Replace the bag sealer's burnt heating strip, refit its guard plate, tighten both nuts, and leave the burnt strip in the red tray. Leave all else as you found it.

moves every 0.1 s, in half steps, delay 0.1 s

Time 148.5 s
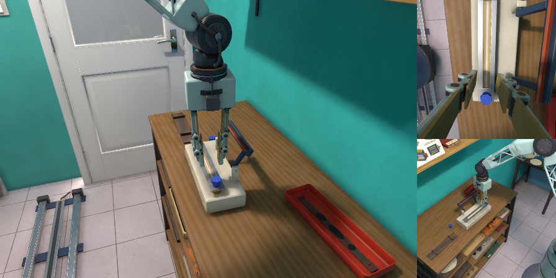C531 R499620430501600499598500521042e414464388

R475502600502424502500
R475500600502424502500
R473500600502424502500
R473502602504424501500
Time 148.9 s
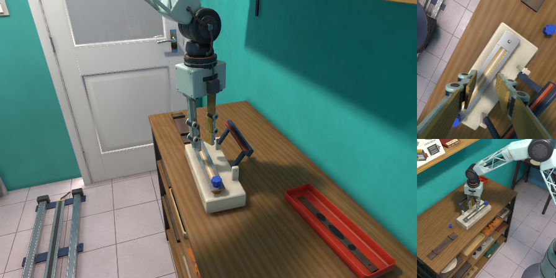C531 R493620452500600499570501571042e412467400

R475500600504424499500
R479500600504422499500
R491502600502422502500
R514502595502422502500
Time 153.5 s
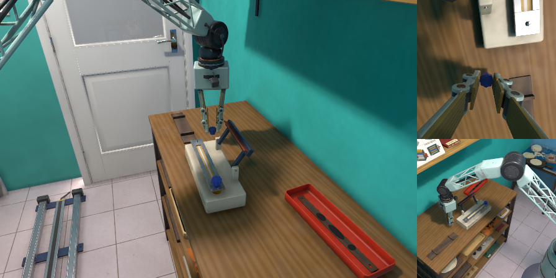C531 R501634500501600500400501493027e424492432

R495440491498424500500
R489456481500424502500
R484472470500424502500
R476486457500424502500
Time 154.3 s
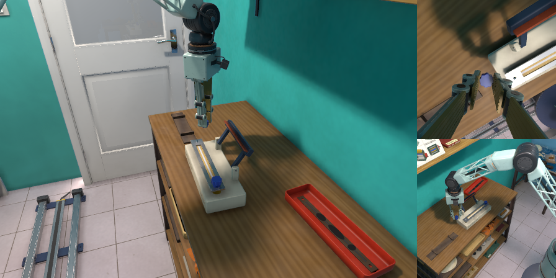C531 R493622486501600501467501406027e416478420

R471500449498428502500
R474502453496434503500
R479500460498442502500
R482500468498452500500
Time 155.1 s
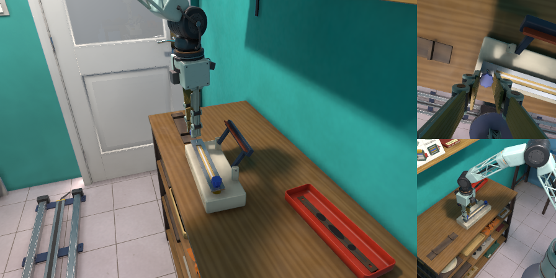C531 R485622470501600501543500410027e409469410

R498500498
hold
R500500500
R500500500500498500500
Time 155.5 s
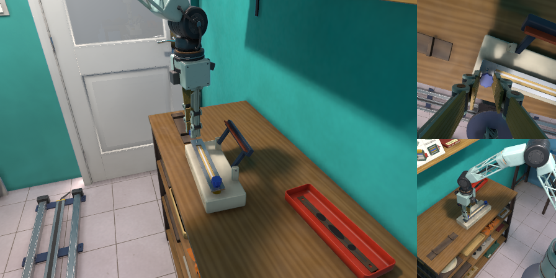C531 R485622470500600500545500411027e409469410

hold
R500500500
hold
R502502500
R508506503
R515510508
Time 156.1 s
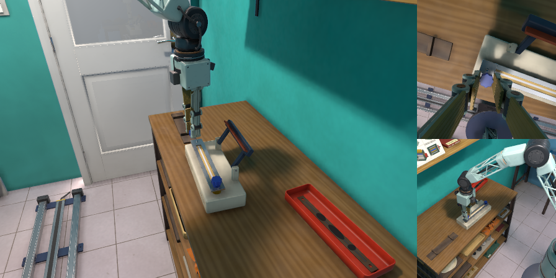C531 R485622470500600500546500411027e409469410

R513514508
R509514505
R504514501
R502512500
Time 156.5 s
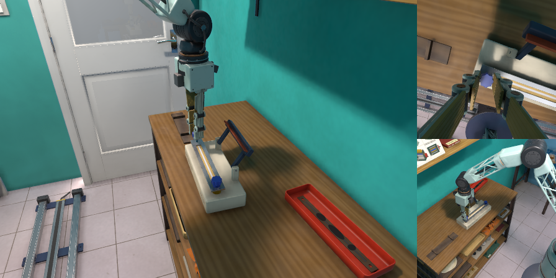C531 R487624471499600500546500411027e412472412

R500512500
R500512500
hold
hold
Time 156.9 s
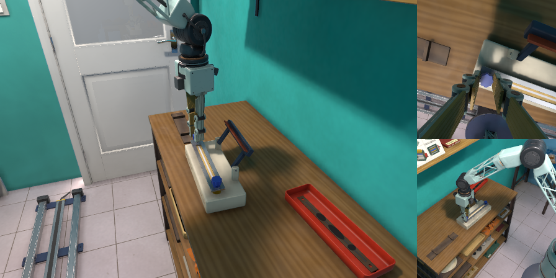C531 R487627471500600500546500411027e413472413

R500504500500530500500
R500504500500560500500
R500504500500574500500
R500504500500580500500
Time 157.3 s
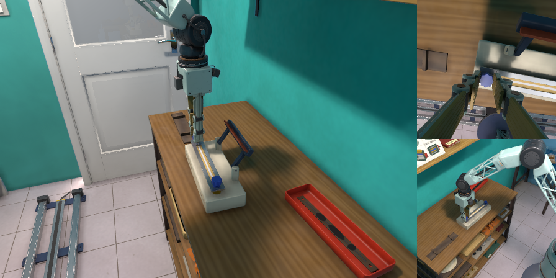C531 R487627471500600500526500403027e413472413

R500504500500582500500
R500504500500582500500
R500504500500580500500
R500504500500582500500
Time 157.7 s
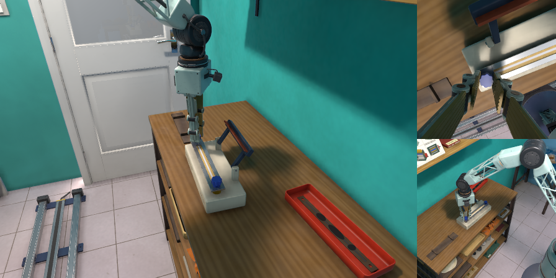C531 R487627471500600500466500406027e413472413

R500504500500582500500
R500504500500582500500
R500504500500580500500
R500504500500580500500
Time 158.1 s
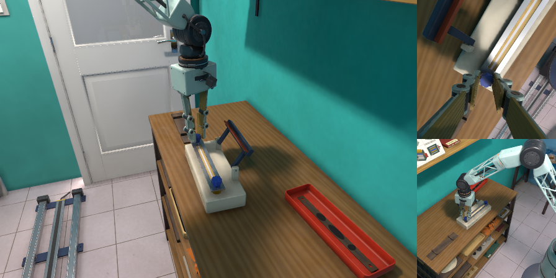C531 R487627471500600500418500443027e413472413

R500504500500582500500
R500504500500582500500
R500504500500580500500
R500504500500582500500
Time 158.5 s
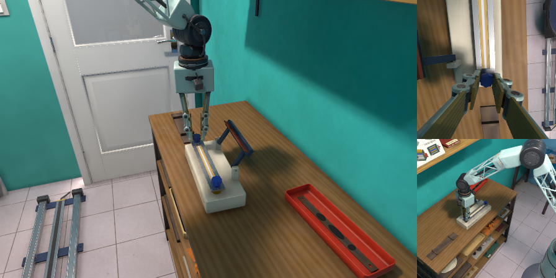C531 R487627471500600500400500500027e413472413

R500504500500582500500
R500504500500582500500
R500504500500580500500
R500504500500580500500
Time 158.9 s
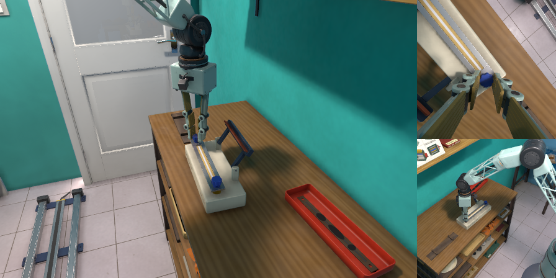C531 R487627471500600500418500557027e413472413

R500504500500582500500
R500504500500582500500
R500504500500582500500
R500504500500582500500
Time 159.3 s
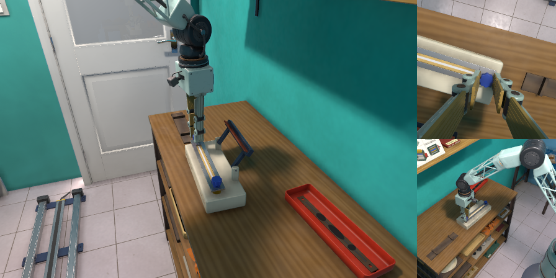C531 R487627471500600500466500594027e413472413

R500504500500582500500
R500504500500580500500
R500504500500580500500
R500504500500582500500
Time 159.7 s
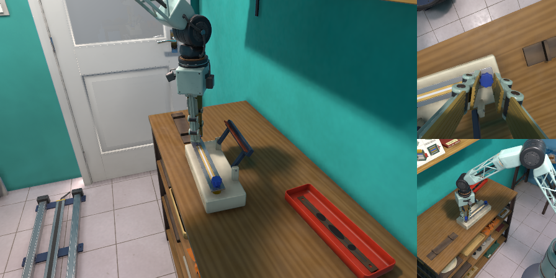C531 R487627471500600500526500597027e413472413

R500504500500582500500
R500504500500582500500
R500504500500582500500
R500504500500582500500
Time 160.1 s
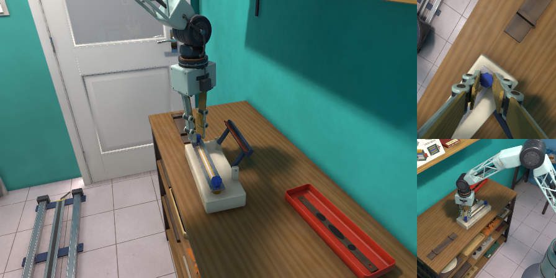C531 R487627471500600500577500564027e413472413

R500504500500580500500
R500504500500580500500
R500504500500582500500
R500504500500582500500
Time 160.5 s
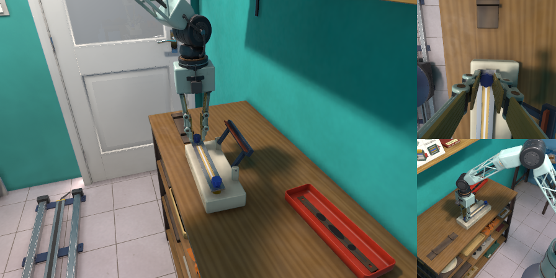C531 R487627471500600500600500509027e413472413

R500504500500580500500
R500504500500578500500
R500504500500570500500
R500504500500544500500
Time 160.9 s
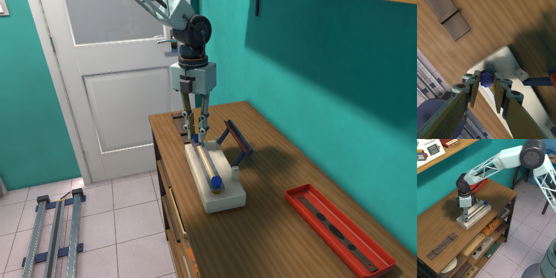C531 R487627471500600500587500451027e413472413

R500504500500518500500
hold
hold
R500504500500500500511
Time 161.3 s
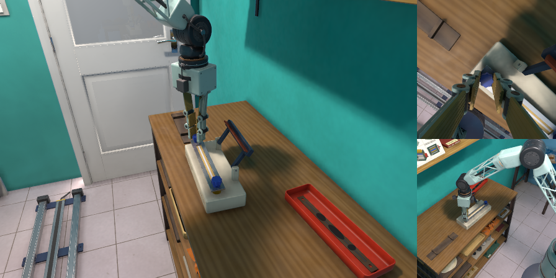C531 R487627471500600500576500434027e413472413

hold
hold
hold
R500498500500496500500
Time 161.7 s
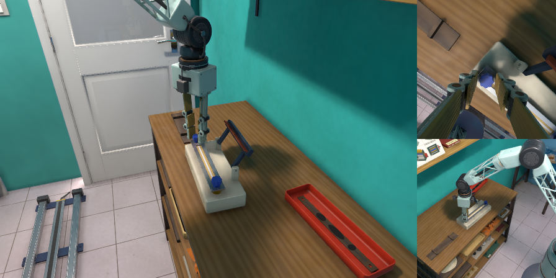C531 R487628471500600500576500434038e413473413

R500498500500474500500
R500498500500446500500
R500500500500428500500
R500500500500422500500
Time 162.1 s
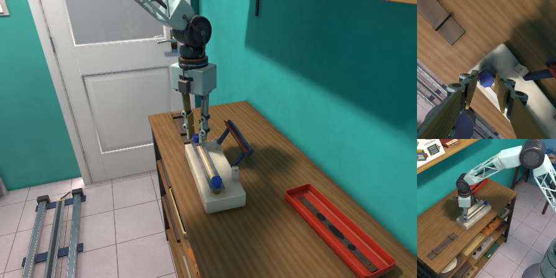C531 R487628471500600500587500451038e413472413

R500500500500420500500
R500500500500418500500
R500500500500420500500
R500500500500420500500
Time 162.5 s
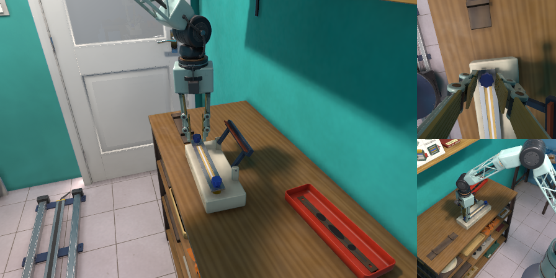C531 R487628471500600500599500510038e413472413

R500500500500420500500
R500500500500422500500
R500500500500422500500
R500500500500420500500
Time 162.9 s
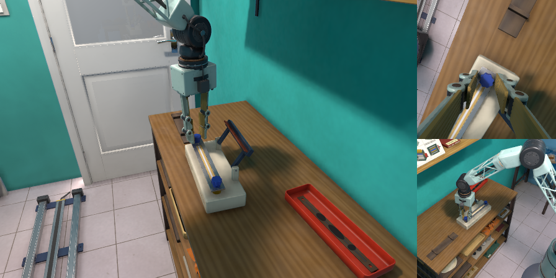C531 R487628471500600500576500565038e413472413

R500500500500420500500
R500500500500420500500
R500500500500420500500
R500500500500420500500
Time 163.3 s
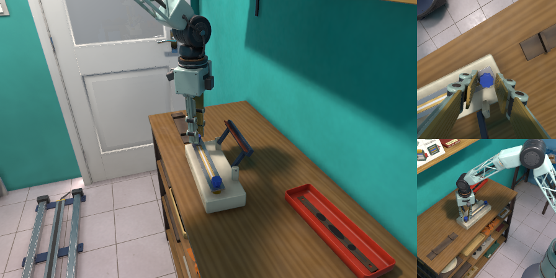C531 R487627471500600500525500597038e413472413

R500500500500420500500
R500500500500420500500
R500500500500420500500
R500500500500420500500
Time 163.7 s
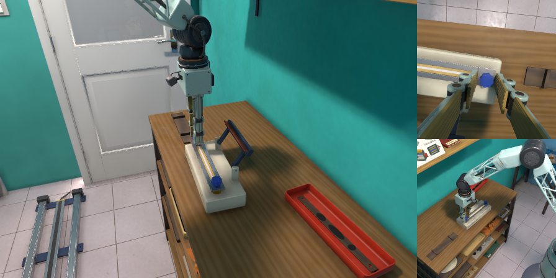C531 R487628471500600500465500594038e413472413

R500500500500420500500
R500500500500420500500
R500500500500420500500
R500500500500420498500
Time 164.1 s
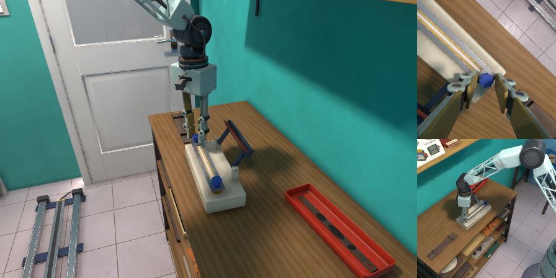C531 R487627471500600500417500556038e413472413

R500500500500420498500
R500498500500420500500
R502500500500420500500
R500500500500420500500
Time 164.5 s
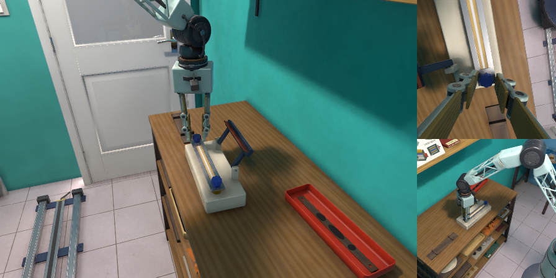C531 R487627471500600500400500498038e413472413

R500500500500420500500
R500500500500420500500
R500500500500420500500
R500500500500422500500
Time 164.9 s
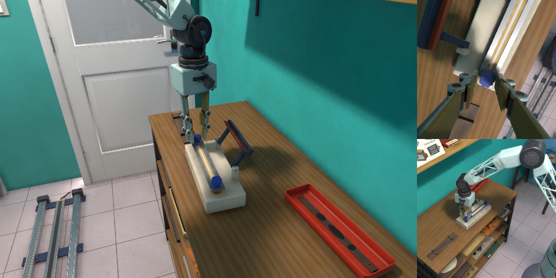C531 R487627471500600500419500441038e413472413

R500500500500420500500
R500500500500420500500
R500500500500420498500
R500500500500420500500
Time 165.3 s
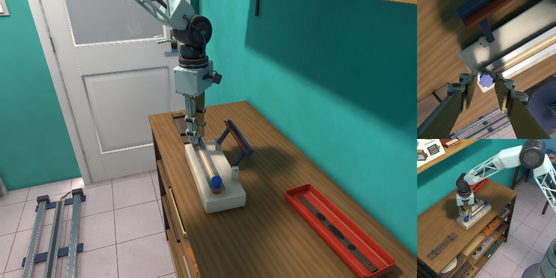C531 R487627471500600500467500406038e413472413

R500498500500422500500
R500500500500424500500
R498500500500430500500
R500500500500454500500
